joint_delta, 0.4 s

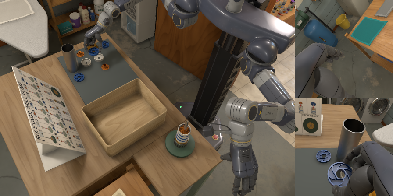R joints 98 93 -98 95 90 -38 42, 470 -489 138, 25 34 -91, 81 -59 0, 33, tips 15 14 124, 15 80 125, 7 44 64, -10 41 58, -21 40 52. L joints 52 100 -61 69 51 -109 63, 556 436 331, -1 0 -100, -50 -87 0, 96, tips 15 12 123, 21 -106 124, 4 -106 125, -13 -107 122, -28 -104 102. Torso joints 581. Base. Camera 966 438 1126, -42 -41 -81, -74 67 5

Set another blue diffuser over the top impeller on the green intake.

R450549529630477483593485t501512499i501488499m500500499r499502498l500501499 L500501501499501499499500 T499 B500500500
